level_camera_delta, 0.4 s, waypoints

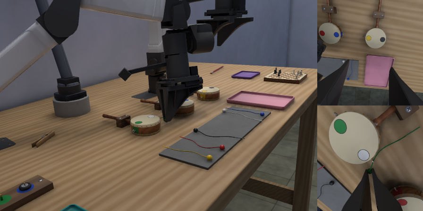R 5 237 668, 6 98 -17, -44 18 88, 8. L 145 87 848, -2 100 -1, 69 2 73, 75. Camera 256, -2 30 95, 100 6 0

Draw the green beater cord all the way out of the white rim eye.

R528489478511526492496 L500500500500500500500
